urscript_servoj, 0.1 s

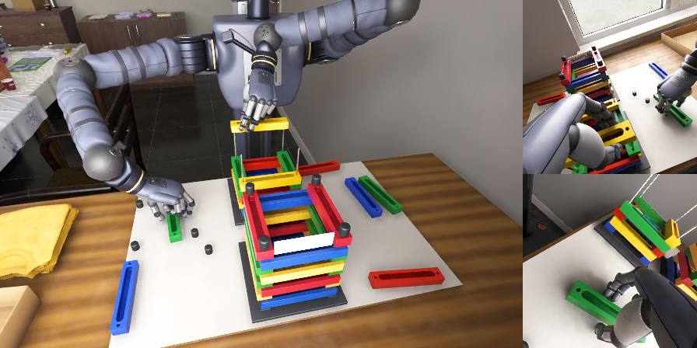R joints 93 64 -110 88 131 -67 -88, 485 -313 26, 0 0 -100, -13 99 0, 42, tips 15 18 124, 24 75 126, 6 75 126, -10 40 66, -21 39 60. L joints 119 11 -96 125 70 -75 131, 387 -103 213, 2 -37 -93, -100 -3 -1, 23, tips 15 -27 124, 24 -64 126, 7 -66 125, -10 -43 56, -22 -42 51. Torso joints 646. Base. Camera 1057 -193 564, -78 15 -61, 20 98 0
servoj([1.6297, 1.1161, -1.9171, 1.5324, 2.2860, -1.1725, -1.5285]) # right
rq_move(145) # right
set_thumb([0.015, 0.018, 0.124]) # right
set_index([0.024, 0.075, 0.126]) # right
set_middle([0.006, 0.075, 0.126]) # right
set_ring([-0.010, 0.040, 0.066]) # right
set_little([-0.021, 0.039, 0.060]) # right
servoj([2.0818, 0.1951, -1.6816, 2.1813, 1.2138, -1.3049, 2.2789]) # left
rq_move(194) # left
set_thumb([0.015, -0.027, 0.124]) # left
set_index([0.024, -0.064, 0.126]) # left
set_middle([0.007, -0.066, 0.125]) # left
set_ring([-0.010, -0.043, 0.056]) # left
set_little([-0.022, -0.042, 0.051]) # left
set_torso([0.646])
set_base([0.000, 0.000, 0.0000])

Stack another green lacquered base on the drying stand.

servoj([1.6309, 1.1165, -1.9169, 1.5319, 2.2863, -1.1736, -1.5284]) # right
set_middle([0.006, 0.076, 0.126]) # right
set_ring([-0.010, 0.041, 0.066]) # right
servoj([2.0414, 0.1689, -1.7454, 2.2009, 1.1262, -1.2902, 2.3417]) # left
rq_move(234) # left
set_thumb([0.017, -0.044, 0.119]) # left
set_index([0.022, -0.053, 0.122]) # left
set_middle([0.006, -0.060, 0.123]) # left
set_ring([-0.011, -0.043, 0.056]) # left
set_little([-0.021, -0.041, 0.051]) # left
set_base([0.000, 0.000, -0.0002])
